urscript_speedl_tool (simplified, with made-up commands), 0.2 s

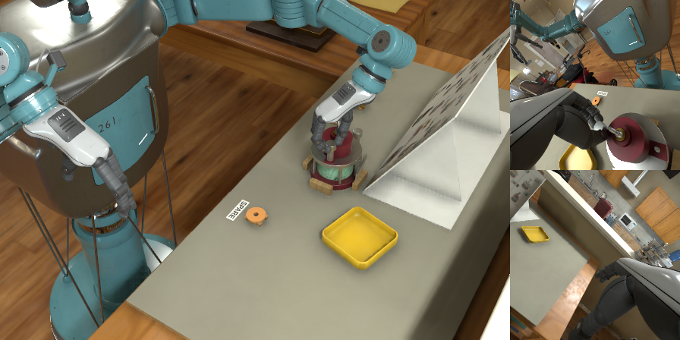R -247 629 640, 0 100 0, 83 0 -55, 96, tips 15 -12 123, 21 106 124, 4 106 125. L 128 812 946, 0 100 1, 89 0 45, 14, tips 15 -33 124, 24 -62 125, 6 -62 125. Base. Camera 944, -2 68 73, 100 3 0

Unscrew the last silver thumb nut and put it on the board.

right: speedl(in_tool([0.000, 0.000, 0.000, 0.00, 0.00, 0.00]), a=5)
right: rq_move(0)
right: set_thumb([0.000, 0.000, 0.000])
right: set_index([0.000, 0.000, 0.000])
right: set_middle([0.000, 0.000, 0.000])
left: speedl(in_tool([0.003, 0.001, 0.000, 0.01, -0.02, -1.85]), a=5)
left: rq_move(254)
left: set_thumb([-0.004, -0.007, -0.002])
left: set_index([0.000, 0.000, 0.000])
left: set_middle([0.000, 0.000, 0.000])
set_base([0.000, 0.000, 0.00])
